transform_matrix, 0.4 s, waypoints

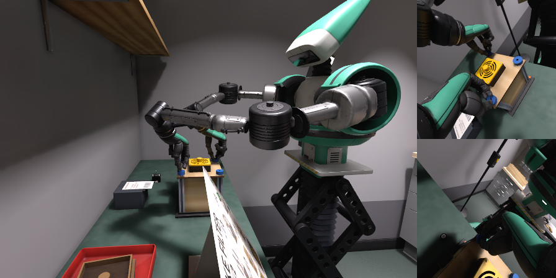R 377 -110 188, -1 -2 -100, -94 -34 2, 8, tips 15 35 125, 23 57 125, 6 58 124, -10 40 66, -21 39 60. L 517 31 193, 0 1 -100, 43 90 0, 8, tips 16 -37 124, 24 -58 125, 7 -60 127, -10 -40 66, -22 -39 59. Base. Camera 479 788 450, -8 -98 -21, -100 8 0
right matrix: 0.338 -0.941 -0.011 0.377 -0.941 -0.338 -0.022 -0.110 0.017 0.018 -1.000 0.188; gripper: 0.008; thumb: 0.015 0.035 0.125; index: 0.023 0.057 0.125; middle: 0.006 0.058 0.124; ring: -0.010 0.040 0.066; little: -0.021 0.039 0.060
left matrix: -0.902 0.432 -0.004 0.517 0.432 0.902 0.006 0.031 0.006 0.003 -1.000 0.193; gripper: 0.008; thumb: 0.016 -0.037 0.124; index: 0.024 -0.058 0.125; middle: 0.007 -0.060 0.127; ring: -0.010 -0.040 0.066; little: -0.022 -0.039 0.059
base: 0.000 0.000 0.000

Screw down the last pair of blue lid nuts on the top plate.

right matrix: -0.470 -0.882 -0.014 0.378 -0.882 0.471 -0.016 -0.109 0.021 0.005 -1.000 0.175; thumb: 0.014 0.035 0.124; index: 0.023 0.059 0.126; middle: 0.006 0.058 0.126
left matrix: -0.928 -0.372 -0.008 0.519 -0.372 0.928 -0.002 0.031 0.009 0.001 -1.000 0.195; thumb: 0.015 -0.035 0.124; index: 0.024 -0.058 0.126; middle: 0.007 -0.059 0.126; ring: -0.010 -0.040 0.067; little: -0.021 -0.039 0.059
